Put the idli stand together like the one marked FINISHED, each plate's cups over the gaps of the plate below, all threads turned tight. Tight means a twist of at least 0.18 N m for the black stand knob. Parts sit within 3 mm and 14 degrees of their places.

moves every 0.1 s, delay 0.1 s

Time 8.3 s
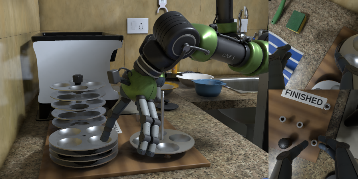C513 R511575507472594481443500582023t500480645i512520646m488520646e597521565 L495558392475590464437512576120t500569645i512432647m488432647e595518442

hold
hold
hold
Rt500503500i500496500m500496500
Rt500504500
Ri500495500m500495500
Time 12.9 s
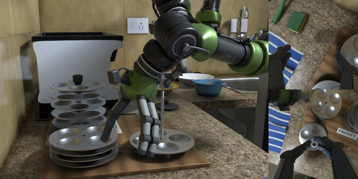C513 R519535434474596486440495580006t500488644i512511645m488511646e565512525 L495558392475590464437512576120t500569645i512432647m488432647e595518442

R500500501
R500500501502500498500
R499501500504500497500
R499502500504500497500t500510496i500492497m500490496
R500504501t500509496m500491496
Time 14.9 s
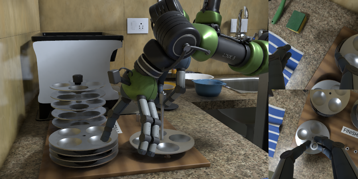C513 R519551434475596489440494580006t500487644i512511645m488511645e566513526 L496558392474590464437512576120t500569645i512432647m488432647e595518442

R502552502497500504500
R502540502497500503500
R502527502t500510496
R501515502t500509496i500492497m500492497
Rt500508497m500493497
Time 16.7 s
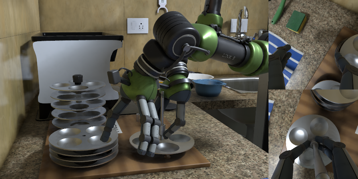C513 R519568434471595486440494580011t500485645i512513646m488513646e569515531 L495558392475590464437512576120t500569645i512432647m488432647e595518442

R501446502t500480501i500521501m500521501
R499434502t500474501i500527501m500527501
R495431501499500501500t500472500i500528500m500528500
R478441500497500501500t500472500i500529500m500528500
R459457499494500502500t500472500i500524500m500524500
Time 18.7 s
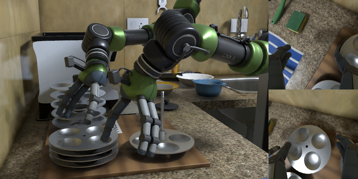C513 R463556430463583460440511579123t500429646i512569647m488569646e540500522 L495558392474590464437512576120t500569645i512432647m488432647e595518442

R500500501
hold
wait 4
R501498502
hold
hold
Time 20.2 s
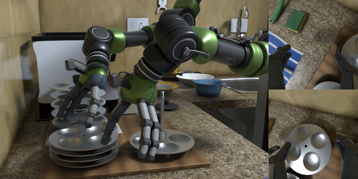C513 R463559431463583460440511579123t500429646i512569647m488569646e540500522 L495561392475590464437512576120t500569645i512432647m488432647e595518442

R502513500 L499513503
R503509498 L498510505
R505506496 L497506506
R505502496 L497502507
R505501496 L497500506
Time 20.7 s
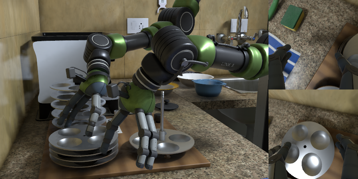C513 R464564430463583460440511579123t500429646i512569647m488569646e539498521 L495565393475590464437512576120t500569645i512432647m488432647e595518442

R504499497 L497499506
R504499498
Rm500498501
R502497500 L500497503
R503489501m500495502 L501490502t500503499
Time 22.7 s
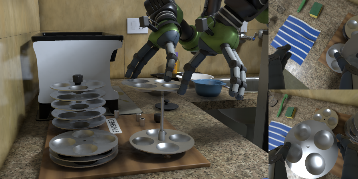C513 R511532437463583459439511578125t500429646i512569647m488572646e569517538 L540534403475590463435513575118t500567646i512432647m488432647e623522459

R510512501 L508512504
Rm500484504
hold
Rm500483504 Lt500510496
Lt500511496
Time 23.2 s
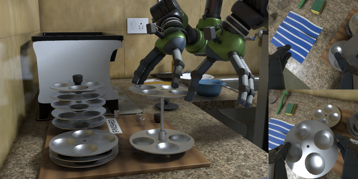C513 R514536438463583459439511578124t500429646i512569647m488572646e572519541 L543538403476590463435513575119t500568646i512432647m488432647e627521463

R502499500m500482504
hold
Rm500482504 Lt500511496
R502499499m500482504
Lt500511496
Rm500481504
Lt500511496
L500499503
R503499499m500481504 Lt500512496
R503500499 L500500503
R503501499m500480504 L500501503
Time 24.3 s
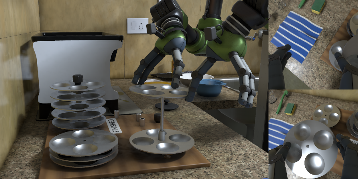C513 R514536438463583459439511578124t500429646i512569647m488571646e572519541 L544538403476590463435513575120t500569646i512432647m488432647e627521464

R503501499
R503501499 L500501503
Lt500512495
hold
Rm500480504
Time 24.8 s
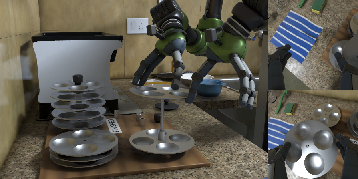C513 R514537438463583459439511578123t500429646i512569647m488570646e572519541 L544539403476590463435513575120t500569646i512432647m488432647e628521464

Lt500512494
R503499499
hold
Rm500480505
hold
Rm500479505 Lt500513495
L500499504
R502502499 L499502504
R502505500 L499505504
R503507500 L499507504
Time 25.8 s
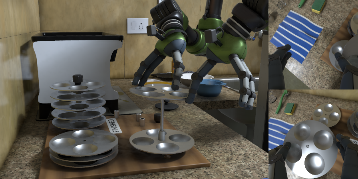C513 R514538438463583459439511578124t500429646i512569647m488570646e573519541 L544540403476590463435513575120t500569645i512432647m488432647e628521464

R503507499m500478504 L499507504
R503506499 L500506504
R503505499 L500505504
R503503499m500478504
hold
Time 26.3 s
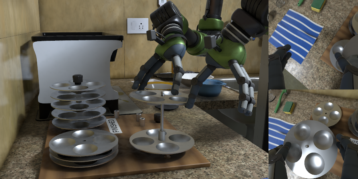C513 R514541438463583459439511578123t500429646i512569647m488570646e573519542 L544543403476590463435514575120t500569645i512432647m488432647e629521465

Rm500478504
Lt500513496
hold
Rm500478504
R503499498
hold
Lt500514494
R503499499
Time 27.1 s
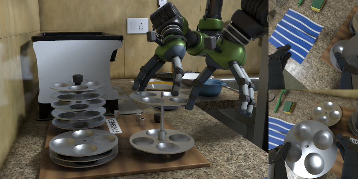C513 R514541438463583459439511578123t500429646i512569647m488570646e573519542 L544543403476590463435514574119t500569646i512432647m488432647e629521465

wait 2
R502506499 L499507503t500514493
R502516498m500477505 L499516503
R503529498 L499529503
R503539498 L500539504
R503544499 L500544504t500514494
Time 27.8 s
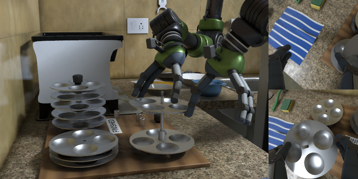C513 R514547438463583459439511578123t500429646i512569647m488570647e574519543 L544549403476590463435514574120t500569645i512432647m488432647e630521466

R503543499 L500543504
R503535499 L500534504
R503525499m500477504 L500525504
R502514501 L500514503
R501506502m500476504 L501507502
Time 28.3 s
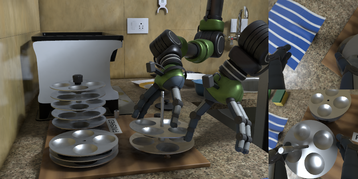C513 R514562438463583459439511578123t500429646i512569647m488570647e575520545 L544563403476590463435514574120t500569645i512432647m488432647e633520468

R499501504 L502502500
R497500505m500478504 L503500498
R496498506 L504498497
R496497507m500483503 L505497496t500511496
R497497505m500487502 L504497497t500508497
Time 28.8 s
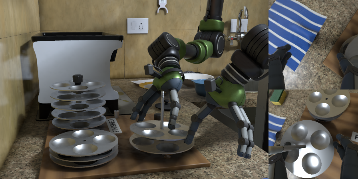C513 R513563440463583459439511578119t500429646i512569647m488561649e575520546 L545565402476590463435513575126t500575643i512432647m488432647e633520469

Rm500491502 Lt500505498
R500498502m500495501 Lt500501500
Rm500499501 Lt500499501
Rm500502500 Lt500498501
Rm500504499 Lt500496502
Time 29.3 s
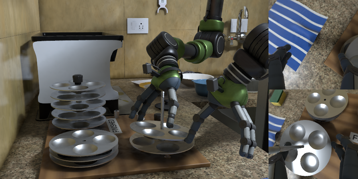C513 R512562441463583459439512578117t500429646i512569647m488557650e575520546 L546564401475590463435513575126t500577643i512432647m488432647e632520469

Rm500506498 L501499500t500493502
Rm500510497 Lt500493502
Rm500509498
Rm500507498
hold
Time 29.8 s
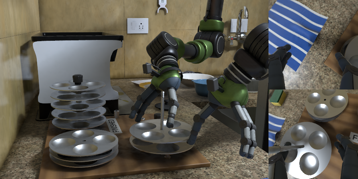C513 R512562441463583459439512578122t500429646i512569647m488567648e575520546 L546564401475590463435513575121t500570645i512432647m488432647e632520469

hold
hold
R504492502t500508500i500491500m500492500 L502491499
R508484505t500511500i500488500m500488500 L499483497
R518475512t500511500i500488500m500488500 L485478493500501500500
R526471521501500500500t500510500i500489500m500489500 L468479490500502500500
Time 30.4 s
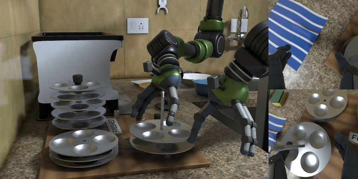C513 R513560441463583458439512578109t500436646i512562647m488562647e575520547 L546562401475590463435513575120t500569645i512432647m488432647e632520469

R522477535503500499500t500510500i500488500m500488500 L451485488500503500500
R511487548505499498500t500510500i500488500m500488500 L439492488500504500500
R497498558507499497500t500510500i500488500m500489500 L433497488500504500500
R489504562508499496500t500510500i500488500m500488500 L431499488500504500500
R485508564509499496500t500511500i500488500m500488500 L431500489500504500500
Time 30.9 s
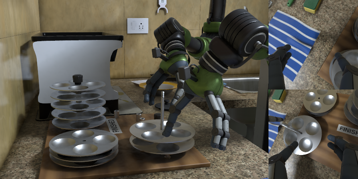C513 R519553455465586462438509578077t500451646i512545647m488545647e582522556 L527557396474590464438513577120t500569645i512432647m488432647e618522455

R483510565509499496500t500511500i500490500m500489500 L432500489500504501500
R483511565509498496500t500511500i500495500m500495500 L434500489500504501500
R483512564509498496500t500505500i500496500m500496500 L439502490
R483513559509499497500t500501499i500499500m500499500 L454507493
R484516552508499497500t500505498i500494499m500494499 L471511496500502500500
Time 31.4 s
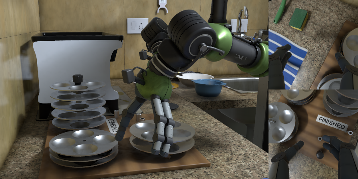C513 R512557481471591471437504577050t500466646i512533647m488533647e586522561 L500558391473590466442513580120t500569645i512432647m488432647e598519442

R486518536t500501500i500499500m500499500 L487510498
R490518520t500505499i500497499m500497499 L495506500
R494513508t500500501i500501500m500501500
R497507502501500500500
R499503501
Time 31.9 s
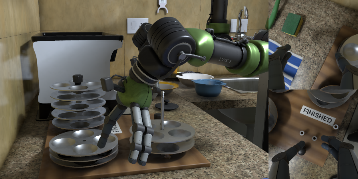C513 R507564494474594477436501577043t500469645i512529646m488529646e587522561 L492561390472590466443513581120t500569645i512432647m488432647e592517439

Rt500499500
hold
hold
hold
R499506498t500509500i500492500m500492500
R498513496t500504499i500498500m500498500
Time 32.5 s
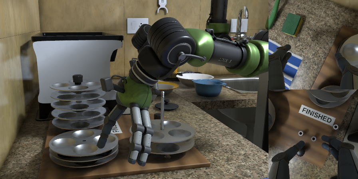C513 R507565494474594478436500577045t500468646i512530646m488530646e586522561 L492561390472590466443513581120t500569645i512432647m488432647e592517439

R497521496t500513496i500491498m500491498
R498524497t500505500i500496500m500495500
R499523498t500503501m500496501
R500519500t500500502i500498501m500498501
R500513500t500508498i500493499m500494499
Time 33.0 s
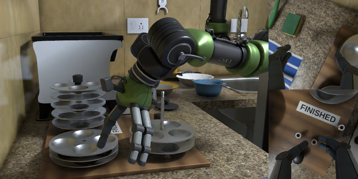C513 R506573493474594478436500577028t500478645i512523646m488522647e585522560 L492562390472590466443513581120t500569645i512432647m488432647e592517439

R500509501t500501500i500498500m500498500
R500505500t500506498i500495499m500494499
Rt500496502i500502501m500501501
Rt500497501
hold
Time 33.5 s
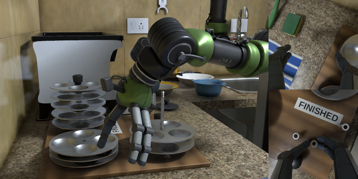C513 R505576493474594478436500577020t500481645i512519646m488518646e585522560 L492561390472590466443513581120t500569645i512432647m488432647e592517439

Rm500502500
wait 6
Rt500505500i500495500m500495500
hold
Rt500505500i500495500m500495500
Rt500505500i500495500m500495500
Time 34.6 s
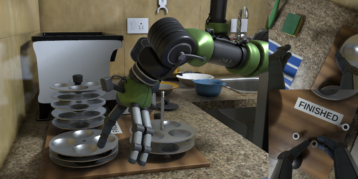C513 R505576493474594478436500577019t500482645i512517647m488518647e585522560 L492561390472590466443513581120t500569645i512432647m488432647e592517439

Rt500503499i500497499m500497499
Rt500512495i500490496m500491496
Rt500518491i500486494m500486494
Rt500516493
Rt500515493i500486495m500487495
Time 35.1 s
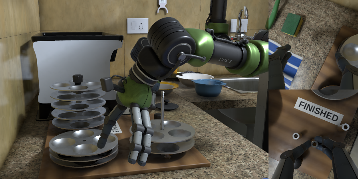C513 R505576493474594478436500577006t500489644i512512645m488512645e585522560 L492561390472590466443513581120t500569645i512432647m488432647e592517439

Rm500487495
R501495500
R501487500
R502475496t500513494i500487494m500488495
R503463490501500500500
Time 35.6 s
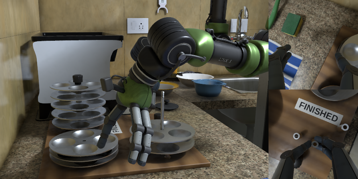C513 R505575493474594478436500577005t500489643i512512646m488512645e585522560 L492561390472590466443513581120t500569645i512432647m488432647e592517439

R506457478t500512495i500488495m500489496
R509457464501499500500
R513460453502499500500
R514462446502499500500t500512495i500489495
R515464443502499499500m500490496
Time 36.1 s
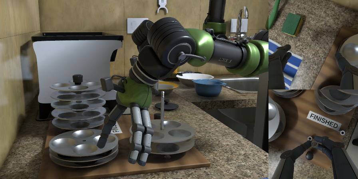C513 R508560483474594479436499577006t500489644i512511646m488512646e581522557 L492561390472590466443513581120t500569645i512432647m488432647e592517439

R516465442t500511496i500490496
R516465442501499499500
R516465442502499500500
R516465442502498500500t500510496i500491496m500491497
R516465442m500492497
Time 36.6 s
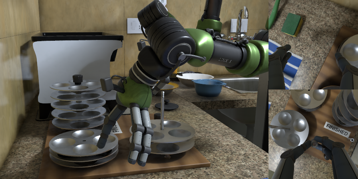C513 R513546460475595482435497576006t500488644i512511646m488512646e571519544 L492562390472590466443513581120t500569645i512432647m488432647e592517439

R515467444501499500500t500509496
R514470448501499500500i500492497
R511479459501499500500m500493497 L501499501
R508493473
R505502486t500508497
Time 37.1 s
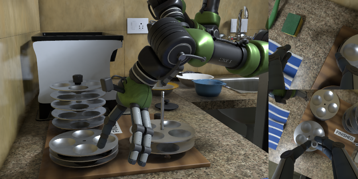C513 R518534438475595484434495575006t500488644i512511646m488512646e565513527 L492562390472590466443513581120t500569645i512432647m488432647e592517439

R503505494
hold
hold
hold
hold
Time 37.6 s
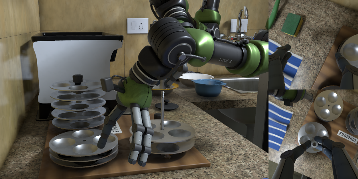C513 R520535434475595484433495574006t500488644i512511646m488512646e564512525 L492562390472590466443513581120t500569645i512432647m488432647e592517439

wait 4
R501499502
hold
hold
R500500502503500498500
R499501502505500496500
R499502502
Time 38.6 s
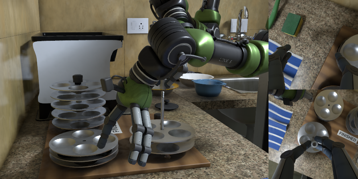C513 R520536434476596485433495574006t500488644i512511646m488512646e564512525 L492562390472590466443513581120t500569645i512432647m488432647e592517439

R500503502
R501503501501500499500
R501503501
R501503501
R501503501
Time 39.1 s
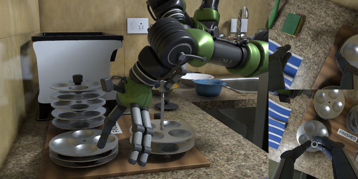C513 R519537434479597489433494574006t500488644i512511646m488512646e563511523 L492562390472590466443513581120t500569645i512432647m488432647e592517439

hold
hold
R501500502
hold
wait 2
R500505501
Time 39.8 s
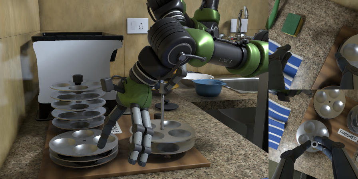C513 R519538434479597489433494574006t500488644i512511646m488512646e563511523 L492562390472590466443513581120t500569645i512432647m488432647e592517439

R500512501
R501520501
R501527502
R501536502
R501543502
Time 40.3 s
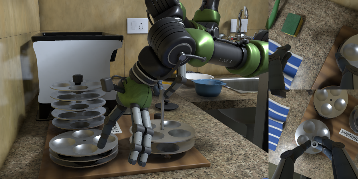C513 R519543434479597489433494574006t500488644i512511646m488512646e564512524 L492562390472590466443513581120t500569645i512432647m488432647e592517439

R501544502
R501539501
R501530501
R501521501
hold
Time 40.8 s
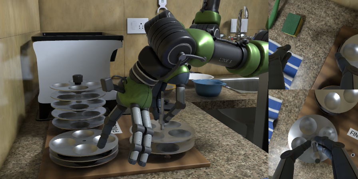C513 R519559434479597489433494574006t500488644i512511646m488512646e565513527 L492562390472590466443513581120t500569645i512432647m488432647e592517439

R501505502
hold
hold
hold
hold
